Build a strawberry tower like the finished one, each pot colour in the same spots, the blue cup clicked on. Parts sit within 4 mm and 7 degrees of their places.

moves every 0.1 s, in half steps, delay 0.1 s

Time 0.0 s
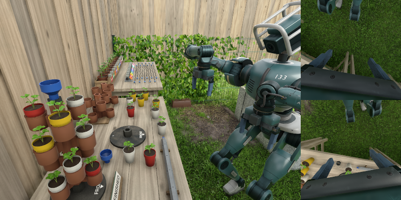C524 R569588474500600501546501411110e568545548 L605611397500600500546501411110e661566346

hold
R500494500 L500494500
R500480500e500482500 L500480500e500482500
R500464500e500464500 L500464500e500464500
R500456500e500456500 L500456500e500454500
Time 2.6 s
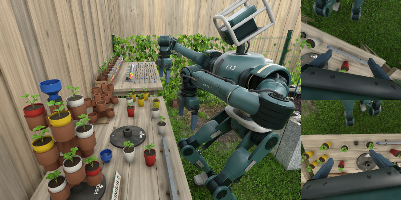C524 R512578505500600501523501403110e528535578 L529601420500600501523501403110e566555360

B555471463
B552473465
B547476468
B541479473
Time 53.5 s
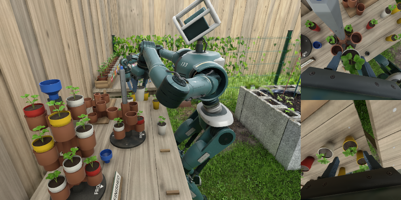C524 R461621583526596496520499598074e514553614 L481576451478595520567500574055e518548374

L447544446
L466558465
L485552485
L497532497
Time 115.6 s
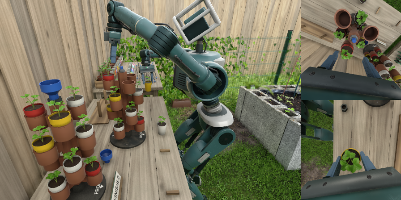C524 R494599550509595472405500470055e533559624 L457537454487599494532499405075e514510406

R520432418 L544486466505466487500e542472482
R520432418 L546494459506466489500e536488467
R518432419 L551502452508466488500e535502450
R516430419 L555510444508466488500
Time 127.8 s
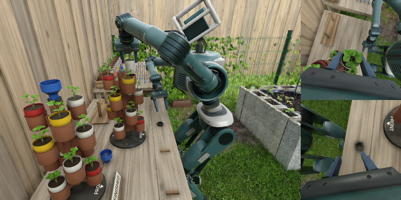C524 R517631502520587455408501460060e499571600 L472548474499587549600499505055e519518389

L500548500
L500546500
L499536498
L500518500
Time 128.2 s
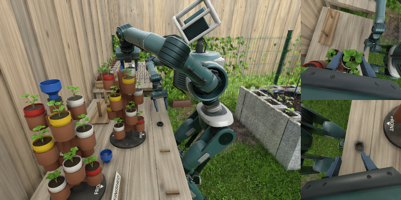C524 R517632502520587455408501460060e499571600 L472558474499587549600499504055e518521387

L500506500
hold
hold
L500500500500500500517
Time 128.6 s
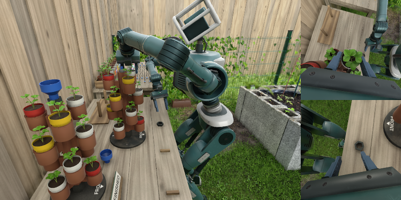C524 R517631502520587455408501460060e499571600 L472559474499587549600499504055e518522387

hold
hold
hold
R500500496 L501494497
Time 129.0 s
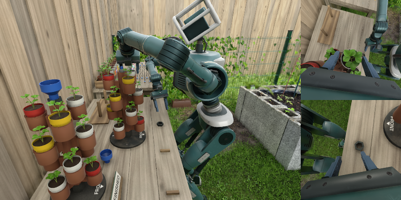C524 R517631502520587455408501460060e499571600 L472559474499587549600499504072e518522387

R495504478 L500472485
R489510459 L499444468500498500504
R485518443 L498426449498496501500e527484491
R481524439498502501500 L493422438496494502500e528480495
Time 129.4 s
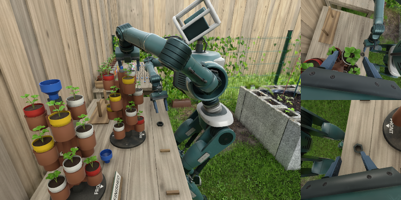C524 R516633496520587455408501460060e493574592 L472551469498587549600499506076e521520386

R485530454 L484428426494492500500e524482496
R492530475 L474440418491488499500
R496518491 L465462413488484498500
L457484408488478498500
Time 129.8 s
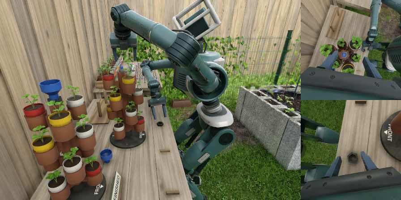C524 R513639487520587455408500461060e490578585 L468537453494590544599500513076e525517385

L452508407488472497500
R500500500 L452532412488470497500
L457556425488468497500e508512483
L465572439490466496500
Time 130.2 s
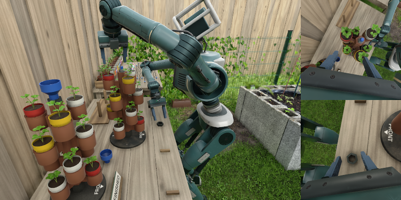C524 R513639487520587454408500461060e490578585 L458540433489593534594499533076e526520382

L473584453490466498500
L477596462492466497500
L480600469495468498500
L483602475497472497500e505526481
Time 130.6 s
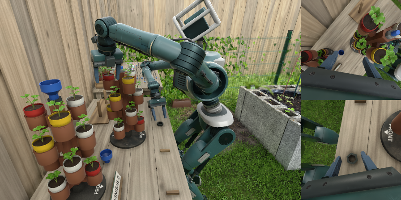C524 R513639487520587454408500461060e490578585 L453559423484596524583500556076e528526377

L485604476497476497500
L487602479497478499500
L487604479497478499500
L488602481499480498500
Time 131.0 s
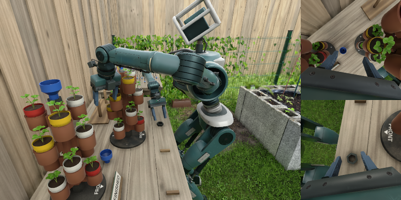C524 R513639487520587454408500461060e490578585 L450582418481596519571500570076e527532373

L488602481500480500500
L489606479498480501500e491544489
L490602481498482501500
L490602482499484498500e483546496
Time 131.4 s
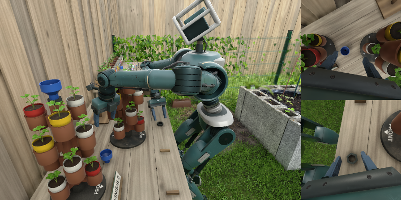C524 R513639487520587454408500461060e490578585 L448605414479597515560501580076e525541371

L489602483499482498500e482546499
L489602483500482500500e481542501
L490584487500484500500e483530505
L493564490500488500500e485520506
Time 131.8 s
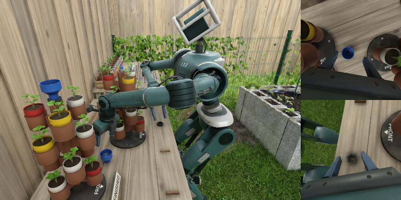C524 R513639487519587454408500461060e490578585 L445626410478597512549500587076e521550372

L498534494
R500500500 L501510497498498501500
hold
hold
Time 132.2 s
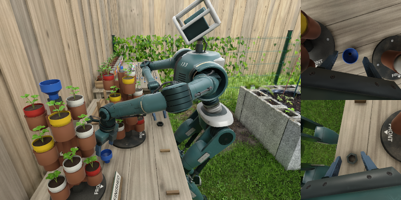C524 R513639487520587454408500461060e490578585 L445633409478597510546501589076e520551372

R500522500500498500500
R501544502
R501546502501498497500
R500536500
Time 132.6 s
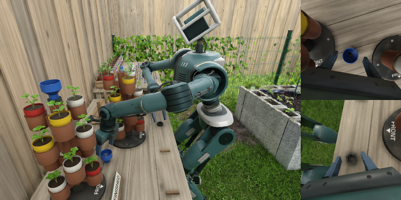C524 R513645487520587455408500460060e491582585 L445633409478597510546501589076e520551372

R500520500500500500500
hold
hold
R500500500500500500468
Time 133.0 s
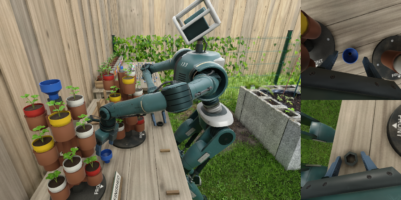C524 R513649487521587455409501459060e491584585 L445632409478597510546501589076e520551372

hold
hold
hold
hold
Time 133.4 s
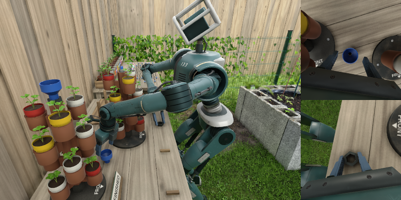C524 R513649487521587455409501459037e491584585 L445633409478597510546501589076e520551372

hold
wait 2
R502474499500498500500
R501446497500496500500e488464498
R503420492500494500500
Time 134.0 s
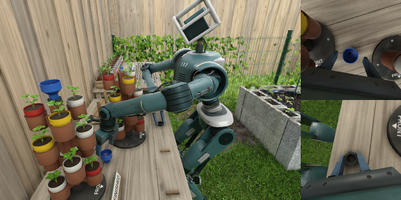C524 R514645487521587455409501459037e490580585 L445633409478597510546501589076e520551372

R506402484500494500500
R507396480500494500500
R505396476
R502396473500498500500e481436471
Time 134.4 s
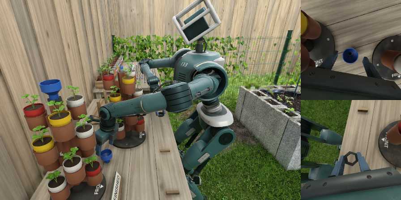C524 R515622483523587456411500455037e486569581 L445633409478597510546501589076e520551372

R499396472500498500500
R496396469 L500500500
R492398471
R488400471500498500500
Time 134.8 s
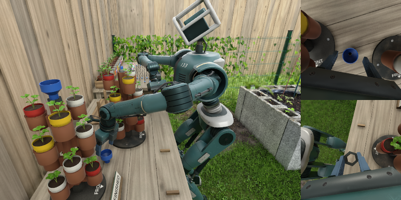C524 R514602478523587456411500454037e484556574 L445632409477597510546501589076e520551372

R482400468
R478400468500498500500
R472402470499496498500
R466404471e501454467
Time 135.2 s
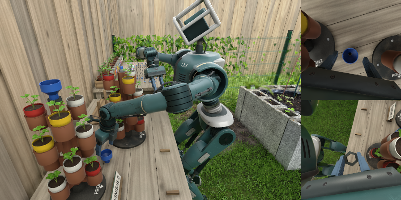C524 R509577470524587457412501452037e483546566 L445633409478597510546501589076e520551372

R462406471498498501500
R457408470499498503500
R453414472500496500500
R444416471500496500500
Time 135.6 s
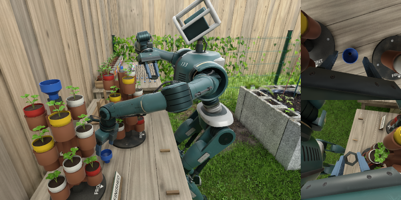C524 R501560465525587457413500451037e484536558 L445633409478597510546501589076e520551372

R434420473
R424430475500498500500
R415444478500498500500
R403464480498498501500
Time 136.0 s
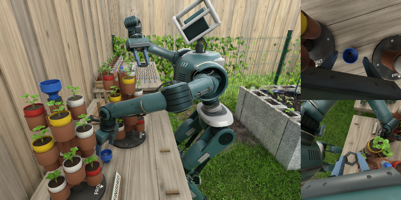C524 R487543459527587458415501448037e486530545 L445633409478597510546501589076e520551372

R399484486499498503500
R413504494501498502500
R438518498501498502500
R467516499
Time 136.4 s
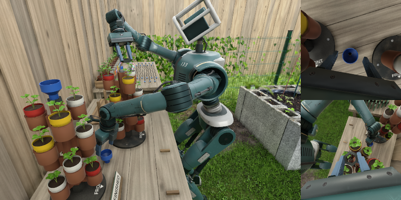C524 R468540456527587459416501446037e488529534 L445633409478597510546501589076e520551372

R487506501
hold
hold
R497510499 L500526500501500497500
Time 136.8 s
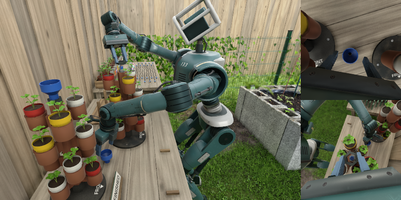C524 R465542456527587459416500446037e488530533 L445633409478597510546501589076e520551372

R497520499 L500548500503500497500e492534501
R497524499 L500552500e494536500
R500522500 L499540498500500500468
R500522500 L499522503
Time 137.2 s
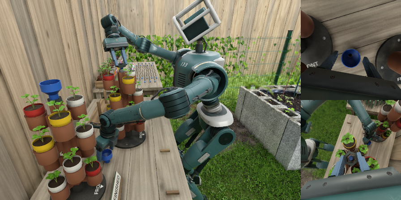C524 R465546456527587459416500446037e487532535 L445642410479597512546499589075e518557373

R498522501 L500508500
R500522500
R500522500
R500514500
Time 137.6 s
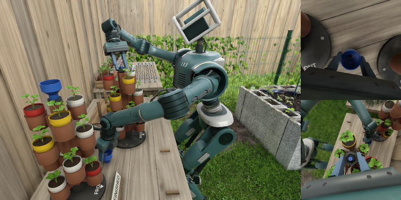C524 R465551456527587459416500446037e485535537 L445643410479597511546500589053e518557373

hold
hold
hold
R500502500500500500517 L503476501500498500500
L509448501
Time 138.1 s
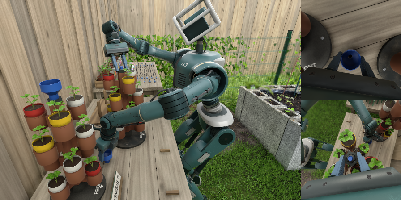C524 R465551456527587459416500446038e485535538 L445642410479597511545499589053e518556373

L522422500
L534410503
L537402506
R499494503 L535400507500500500500
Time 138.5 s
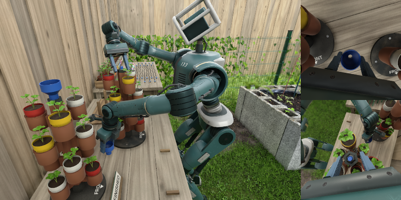C524 R465552456527587459416500446054e485536538 L451623410478597511545500589053e527551368

R495474515500502500500 L530400509e534470488
R495454530498504501500 L526400511e523464497
R517452551498508501500 L519398514
R541462567500512500500 L511396517
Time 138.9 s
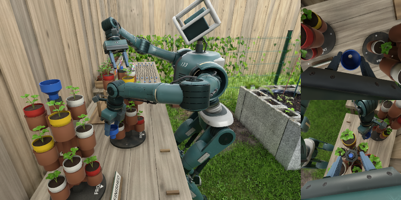C524 R466544462525587457414500449054e486532543 L457601412478597511545500589053e533544366

R555470572500514500500e505490600 L504396520
R562478574499514498500e512492599 L500396522
R563492573499518498500 L497396523
R562502574499520498500 L493398525
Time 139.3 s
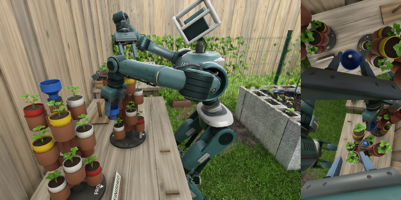C524 R476540477521586454409500457054e487531565 L457581416478597511545500589053e531536370

R557512578502520499500 L492400527e483452531
R550518577502520499500 L492402532e482448536
R538520564502518499500 L491402536
R527518549502514499500 L493404540
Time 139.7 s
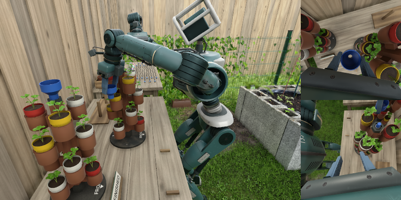C524 R488542493513587452404499472054e493534584 L455559422478597511545500590053e527525377

R513510525 L496410547
R505502507502502499500 L500414556
L510428570
R500500500 L520444583e492456553
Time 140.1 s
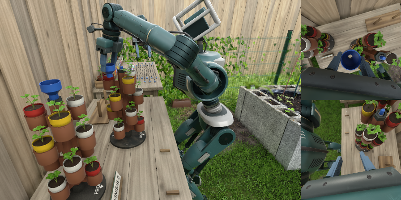C524 R490544498511587452403500477054e495535588 L455539433478597511544500590053e522516389

L530468592
L536492589
L533512573
L524520553
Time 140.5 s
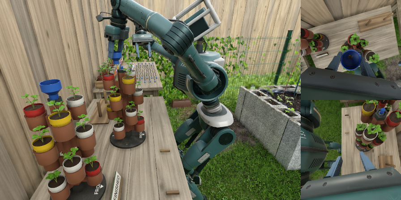C524 R490544498511587452403500477054e495535588 L461534453478597510544501590053e521510397

L514514529
hold
hold
hold
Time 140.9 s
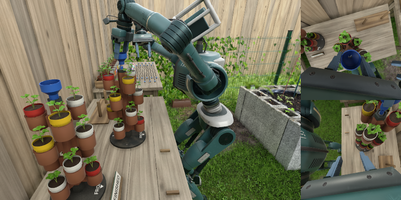C524 R490544498511587452403500477054e495535588 L464536458478597511544500590054e521510397

hold
L497510499
L497520499499500503500
L498524501
L500522500
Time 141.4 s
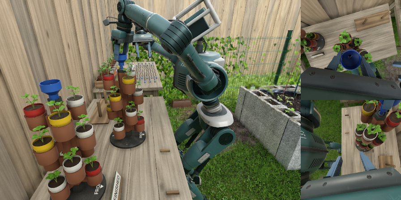C524 R490544498511587452403500477054e495535588 L463539458477597510545501590054e520511396

L500514500
hold
hold
hold
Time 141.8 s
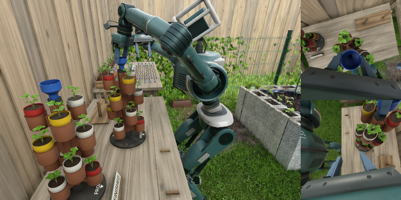C524 R490544498511587452403500477054e495535588 L463541458477597510544501590054e520511395

L500506500
L500512500
L500514500
L499520498
L497526499
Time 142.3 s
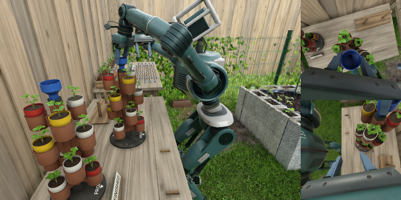C524 R490544498511587452403500477054e495535588 L463542458476596511544501590054e520512395

L497530499
hold
L497530499
L497526499
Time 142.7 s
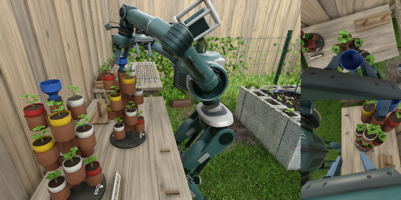C524 R491544498511587452403500477054e495535588 L463543458475596511544501590055e521512394

hold
hold
L497518499
L497512499
L497506499e500494504
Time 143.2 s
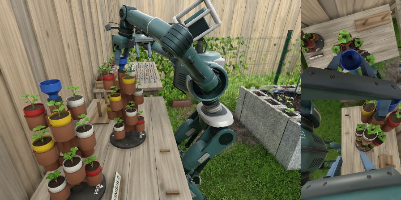C524 R490544498511587452403500477054e495535588 L463543458475596511544501590054e520512394

L500500500498502496500
L500496500
L500492500
hold
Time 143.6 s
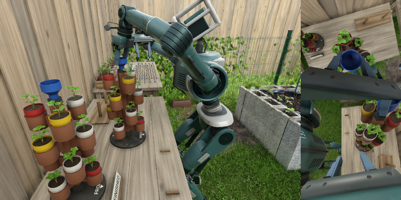C524 R490544498511587452403500477054e495535588 L463543458477597511545501589054e520511395

hold
hold
L502504499
L502506499499500498518
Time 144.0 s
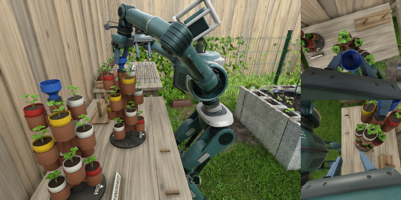C524 R490544498511587452403500477054e495535588 L463542458476597510545501589054e521511395

L500506500
hold
hold
L502494499
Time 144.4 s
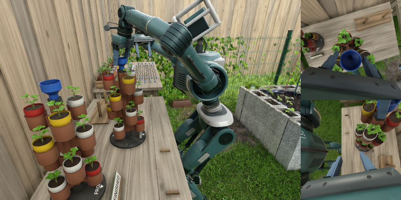C524 R490544498511587452403500477054e495535588 L463543458477597510545501589072e520511395

L508468494
L519440488501500502500
L539440468501498502500
L555458446501498502500
